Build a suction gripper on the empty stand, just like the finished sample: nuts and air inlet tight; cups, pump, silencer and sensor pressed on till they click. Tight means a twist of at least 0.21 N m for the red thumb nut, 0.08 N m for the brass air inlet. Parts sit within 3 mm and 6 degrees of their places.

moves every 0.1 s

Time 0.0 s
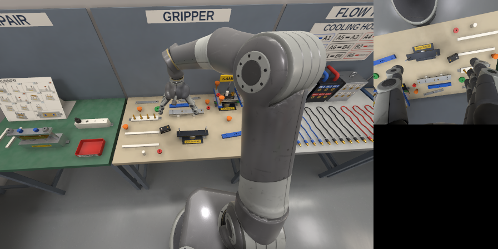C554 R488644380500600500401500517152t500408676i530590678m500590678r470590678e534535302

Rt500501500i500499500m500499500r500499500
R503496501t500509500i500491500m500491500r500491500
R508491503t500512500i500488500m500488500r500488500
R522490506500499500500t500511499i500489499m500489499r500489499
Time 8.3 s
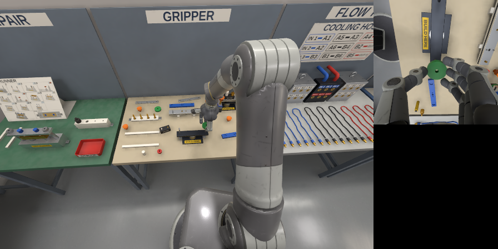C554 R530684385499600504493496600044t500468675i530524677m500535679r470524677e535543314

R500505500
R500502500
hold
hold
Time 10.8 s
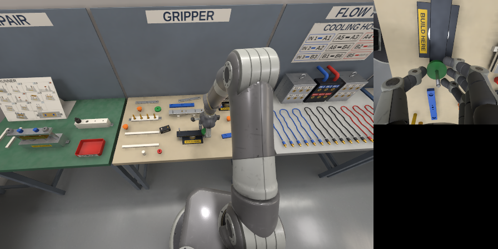C554 R530700385499600504493496600048t500466675i530525677m500538679r470525677e535551323

Rt500492501i500512501m500507500r500512501
Rt500489500i500516501m500509499r500516501
Ri500514501m500504499r500514501
Rt500494500
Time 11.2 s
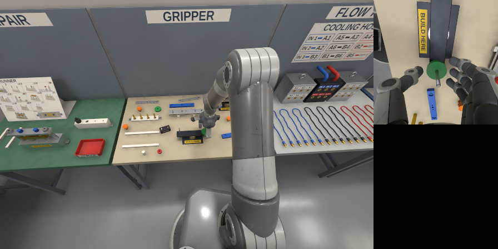C554 R530700384499600504493496600065t500456676i530541678m500545678r470541678e535551323

hold
R500496500m500499500
R500488500
R494476501
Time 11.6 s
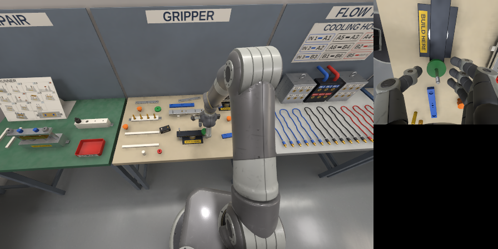C554 R530697384499600504493496600066t500455676i530543678m500544678r470543678e535550322

R483465502
R469463504499500500500
R456469506
R447477508
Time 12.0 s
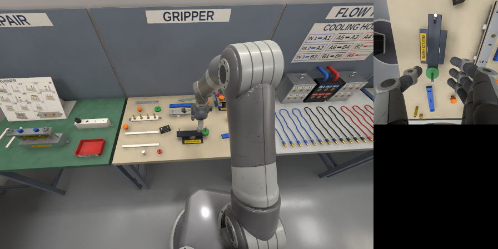C554 R514682387499600504493496600066t500455676i530543678m500544678r470543678e529544315

R442484509499500500500
R441489508
R441492508499500500500
R440495509
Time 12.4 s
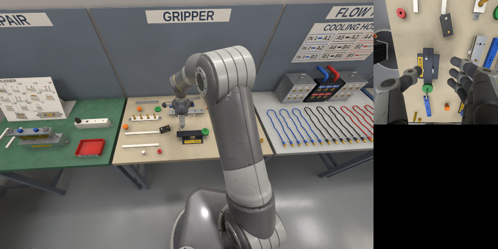C554 R488677391500600502493498600066t500455676i530543678m500544678r470543678e518547315

R440497509499500500500
R440499508
R440500509
R440502508500500500500
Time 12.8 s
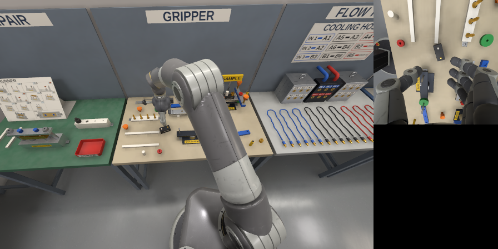C554 R465677394500600501494499600066t500455676i530543678m500544678r470543678e505557319

R441505508
R443510508
R448517508500500501500
R460521506
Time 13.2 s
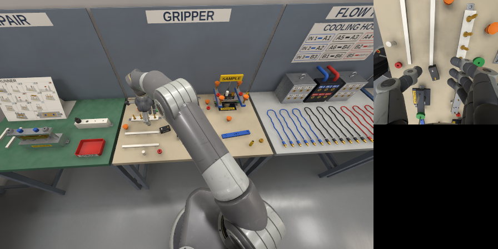C554 R440681397501600500494500600066t500455676i530543678m500544678r470543678e492573323

R478522504
R492516502
R499507501
hold
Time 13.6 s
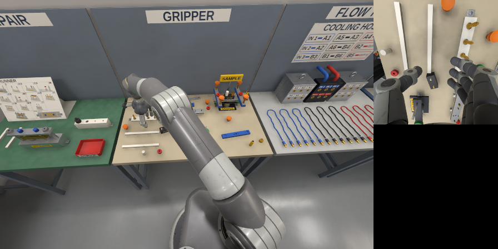C554 R433688398500600500494500600066t500455676i530543678m500544678r470543678e487581325

hold
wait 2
R501499501
hold
hold
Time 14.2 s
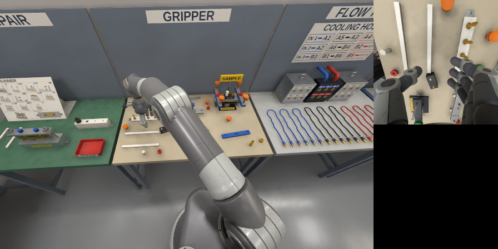C554 R434688399500600500494500600066t500455676i530543678m500544678r470543678e488581325

hold
B503500500
B513500500
B528500500
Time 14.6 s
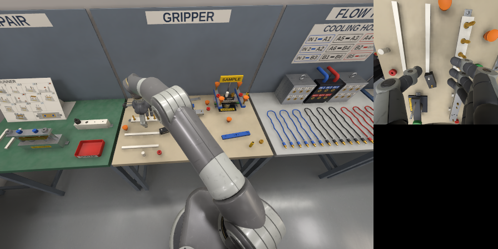C554 R434687399500600501494499600066t500455676i530543678m500544678r470543678e488581324

B541500500
B550500499
B556500499
B559500500
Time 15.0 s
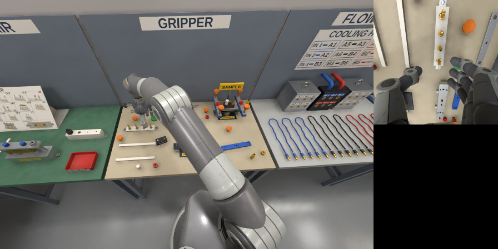C554 R434688399500600500494500600066t500455676i530543678m500544678r470543678e487581322

B557500500
B551500500
B542500500
B530500500
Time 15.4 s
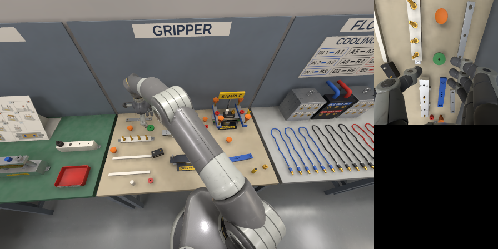C554 R434688398500600500494500600066t500455676i530543678m500544678r470543678e488581323

B516500499
hold
hold
hold
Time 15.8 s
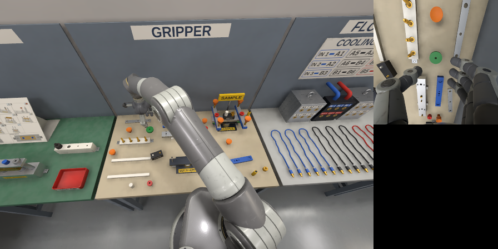C554 R434688399500600500494500600066t500455676i530543678m500544678r470543678e488581325

hold
hold
hold
R499507499
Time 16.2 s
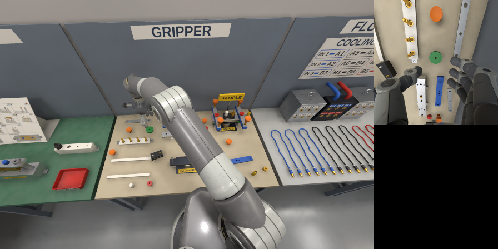C554 R434688399500600500494500600066t500455676i530543678m500544678r470543678e488581325

R498517498
R498529498
R498536499
R499533499500499500500
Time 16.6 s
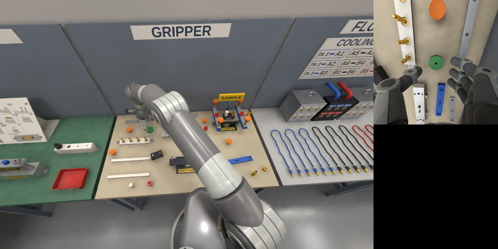C554 R433701398500600500493500600066t500455676i530543678m500544678r470543678e486587326

R500524500
R501511500
R501503500
hold
hold
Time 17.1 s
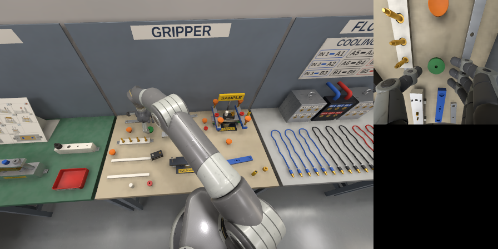C554 R433706398500600500493500600066t500455676i530543678m500544678r470543678e485591328

R501503501
R502508502
R502513502
R501514501
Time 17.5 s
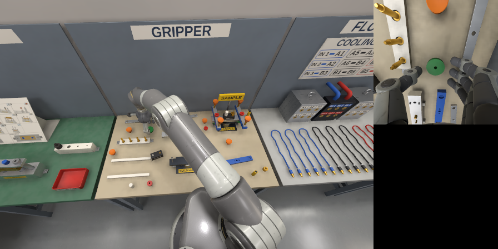C554 R433709399500600500493500600066t500455676i530543678m500544678r470543678e485594328

R500513500
R500510500
hold
hold
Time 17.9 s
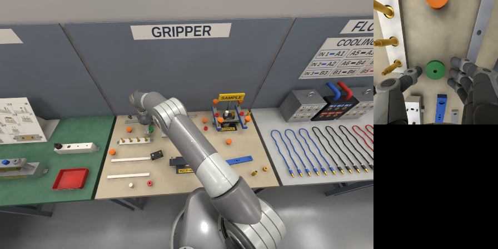C554 R433713399500600500493500600066t500455676i530543678m500544678r470543678e485597329

hold
hold
Rt500508500i500492500m500492500r500492500
Rt500512500i500488500m500488500r500488500
Rt500512500i500488500m500488500r500488500
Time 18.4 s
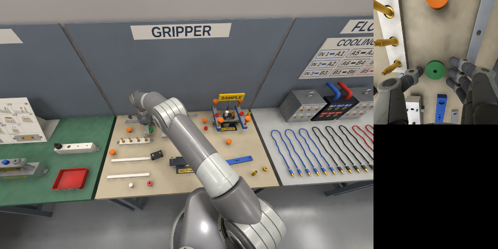C554 R433713399500600500493500600055t500460676i530537678m500538678r470537678e485596329

Rt500503500i500499500m500499500r500499500
Rt500504499i500499500m500498500r500499500
Rt500507498i500497499m500496499r500497499
Rt500512497i500493499m500492499r500493499
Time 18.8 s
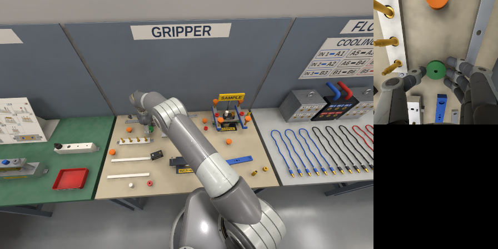C554 R433713399500600500493500600046t500465676i530533678m500534678r470533678e485596329

hold
R500497500t500510498m500491498
R500492500i500497500m500489498r500497500
R501482499t500509498i500497500m500488497r500497500
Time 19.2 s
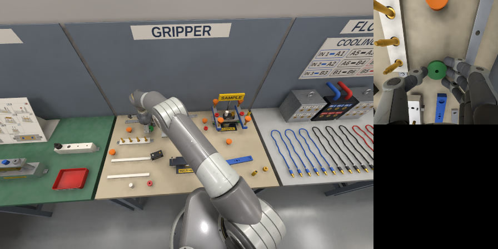C554 R433712399500600500493500600043t500469675i530526677m500535679r470526677e485595329

R502472498m500487497
R505464493
R510458486
R516457477501501500500
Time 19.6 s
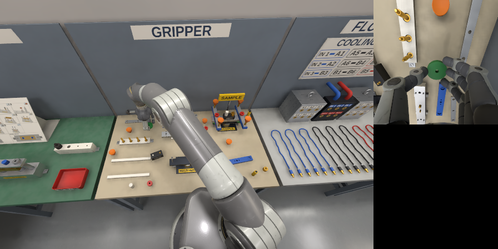C554 R436697395500600501493499600042t500469675i530524677m500535679r470524677e488581325

R522461468
R527468461500500499500
R530475458
R531482455500500499500
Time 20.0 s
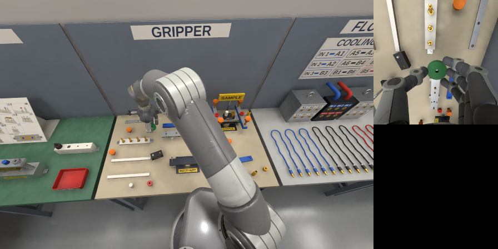C554 R445684382499600502493498600042t500469675i530524677m500535679r470524677e496557313

R532486454
R533490453
R533493453
R533495453500500499500
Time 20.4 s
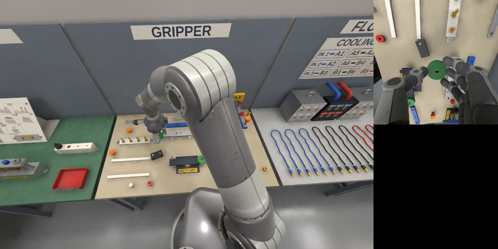C554 R461678359499600503493497600042t500469675i530524677m500535679r470524677e505542300

R533496453t500509498i500499500m500486497r500499500
R532499454
R530502458500500500500
R523506467
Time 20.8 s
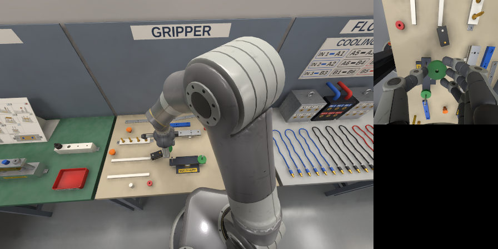C554 R475677340499600505493495600042t500470675i530523677m500535679r470523677e514532287

R514511479
R507513490
R502510497
R501506500
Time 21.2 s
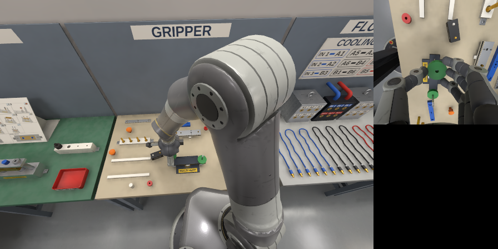C554 R479682333499600504493496600042t500470675i530523677m500535679r470523677e514532286

R500502500
hold
hold
hold
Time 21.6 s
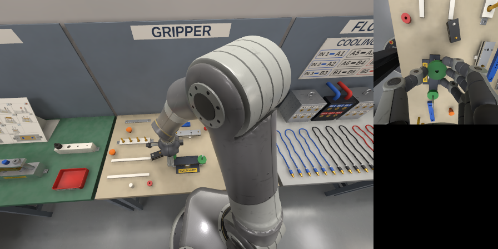C554 R479683334499600504493496600042t500470675i530523677m500535679r470523677e514532287

R501501498
R501502497
R501505498
R501507499
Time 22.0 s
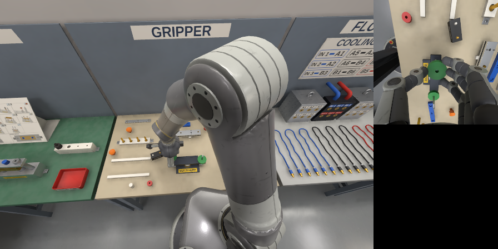C554 R479684333500600504493496600042t500470675i530523677m500535679r470523677e513532288

R500505500
hold
hold
Ri500499500m500485497r500499500
R500501500
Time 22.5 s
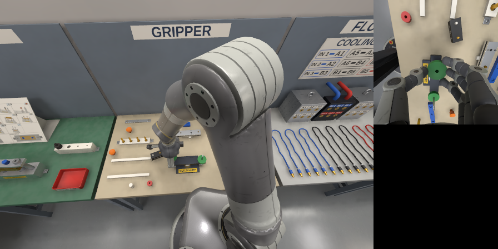C554 R479685333499600504493496600042t500470675i530523677m500535679r470523677e513533288

R500503500
R501506500
R501508500
R500508500
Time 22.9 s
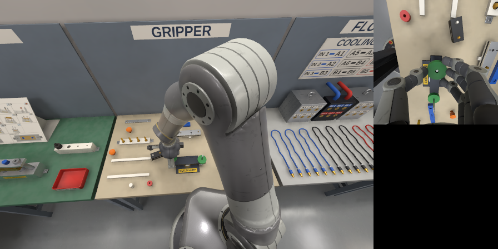C554 R479687333500600504493496600042t500469675i530522677m500535679r470522677e511534290

R500505500
hold
hold
hold
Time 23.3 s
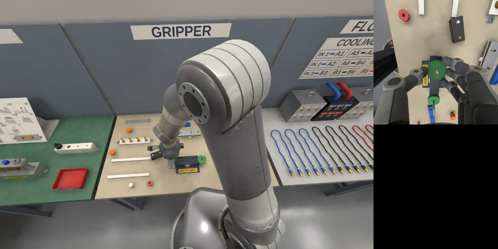C554 R479689333499600504493496600042t500469675i530522677m500535679r470522677e511535291

R500509500
R500518500
R500522500
R500520500
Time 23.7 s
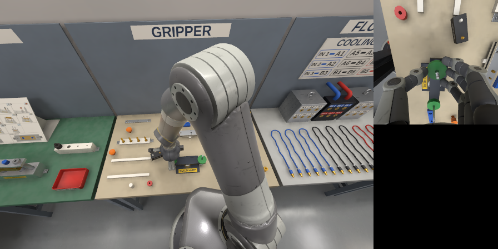C554 R479695333500600504493496600042t500469675i530522677m500535679r470522677e507538295

R500515500
R500510500
R500505500
hold
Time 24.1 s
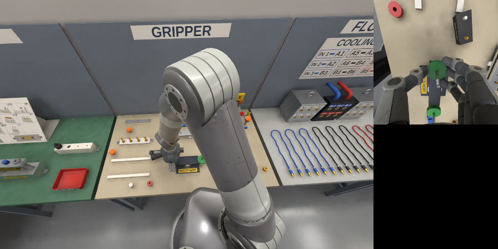C554 R479700333500600504493496600042t500469675i530522677m500535679r470522677e504541298

hold
Rt500507499m500488498
Rt500502500m500496499
Rt500499500i500501500m500501500r500501500
R501501500t500498500i500502500m500502500r500502500
Rt500496500i500504500m500503500r500504500
Rt500496500i500505500m500504500r500505500
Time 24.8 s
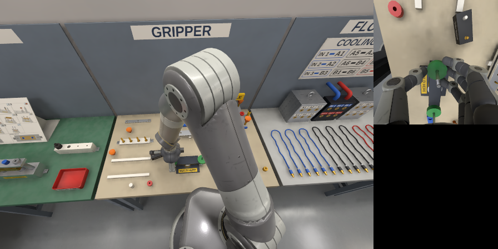C554 R479700333499600504493496600046t500468676i530524677m500537679r470523677e504541298

Rt500488500i500516501m500510499r500516501
Rt500490500i500515501m500506499r500515501
Ri500512501m500501499r500512501
hold
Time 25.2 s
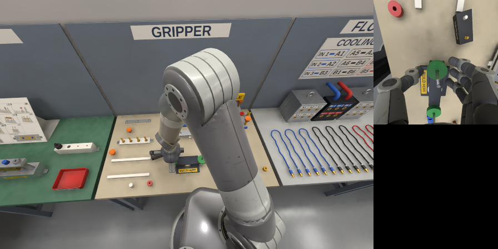C554 R479700333499600504493496600064t500457676i530539678m500544678r470539678e504541298

R500498500i500503500r500503500
R500492500
R500482500
R501468503
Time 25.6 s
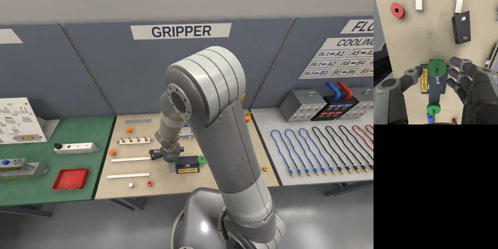C554 R479696333499600504493496600063t500456676i530542678m500543678r470542678e507539295

R502459509499500500500
R505460525
R508468540
R510482552498500499500
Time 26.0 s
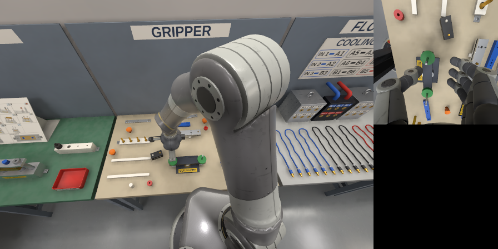C554 R481680343499600504493496600063t500456676i530542678m500543678r470542678e516533291

R511495558
R512502559
R512505558499501500500
R511513556
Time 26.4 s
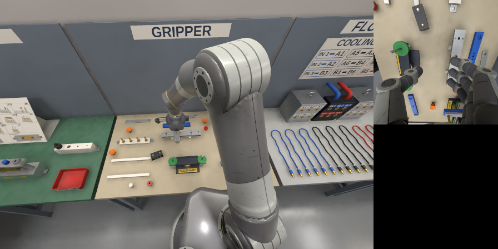C554 R486679368500600501494499600063t500456676i530542678m500543678r470542678e516540305

R510523552500500500500
R508534540
R506540527
R503535514501500500500
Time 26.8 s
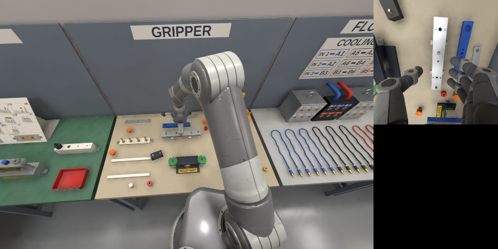C554 R490693386500600500494500600063t500456676i530542678m500543678r470542678e515554321

R501526504
R500513500
hold
hold
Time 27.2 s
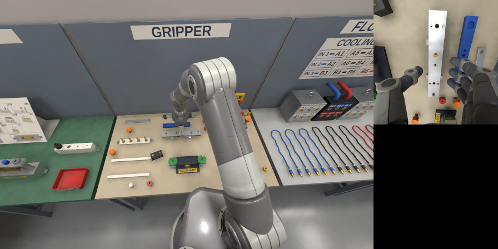C554 R490700388500600500494500600063t500456676i530542678m500543678r470542678e514559325

hold
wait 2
R500501499
hold
hold
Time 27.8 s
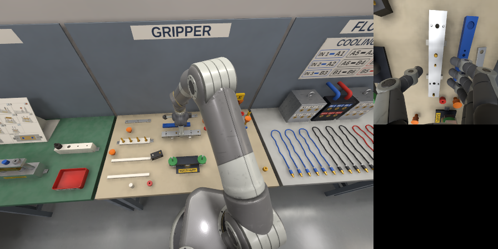C554 R490700387500600500494500600063t500456676i530542678m500543678r470542678e514559325

hold
R500508500t500503500i500499500m500499500r500499500
R499516500t500513498i500494499m500493499r500494499
R499520500t500503500i500498500m500498500r500498500
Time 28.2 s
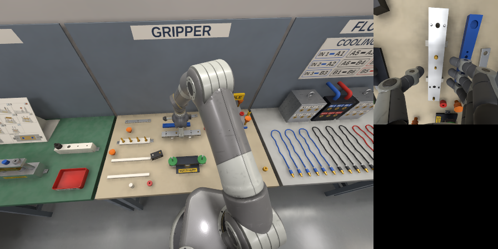C554 R490704387500600500494500600058t500459675i530541678m500541678r470541678e513561326

R500518500t500514497i500492499m500492499r500492499
R500515499t500496501i500500501m500500501r500500501
R500510500
R500505500
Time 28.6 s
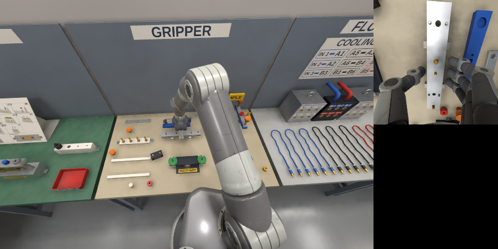C554 R489711387500600500494500600052t500463675i530537678m500538678r470537678e512565329

Ri500501500m500501500r500501500
hold
hold
Rt500504500i500496500m500495500r500496500
Rt500512500i500488500m500488500r500488500
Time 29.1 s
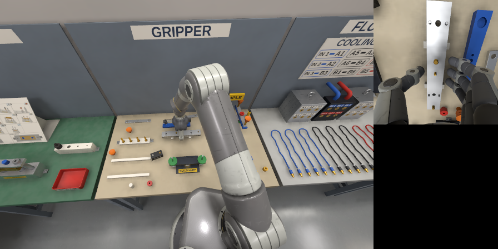C554 R489711387500600500494500600052t500461676i530536678m500536678r470536678e512565329

Ri500488500m500488500r500488500
Rt500512500i500488500m500487500r500488500
Rt500502499i500499499m500499499r500499499
Rt500512496i500496498m500495498r500496498
Rt500523491i500490496m500490496r500490496
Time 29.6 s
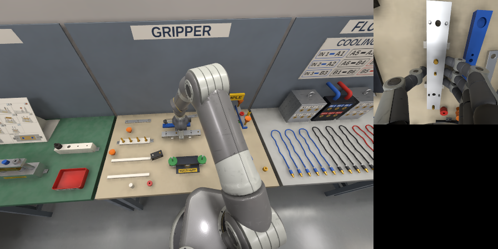C554 R489711387500600500494500600037t500468676i530528678m500528678r470528678e512565329

Rt500528489i500486496m500486496r500486496
R500498500t500526490m500486496
R500493500t500527490i500485496m500484496r500485496
R500484500m500484495
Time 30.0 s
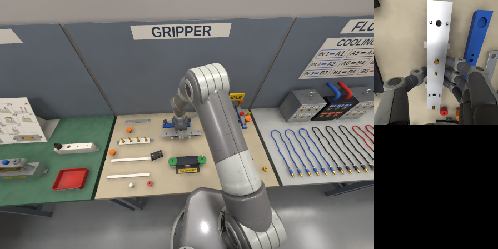C554 R489711387500600500494500600034t500470675i530528678m500528678r470528678e512565328

R501472499
R502462495
R504454487
R507451476
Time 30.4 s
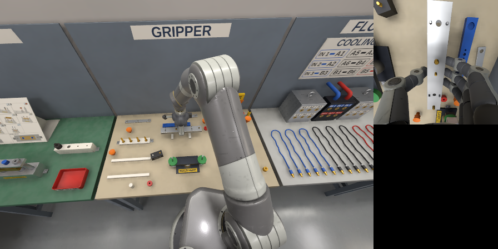C554 R490695384500600501494499600034t500471675i530528678m500528678r470528678e515554320

R512456463
R515465453
R516476446
R517484443
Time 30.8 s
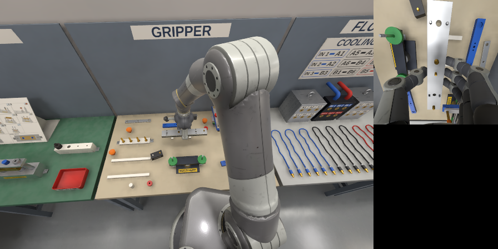C554 R495681369500600501494498600034t500471675i530528678m500528678r470528678e521538303

R518492444
R517499449
R512507464
R506513480
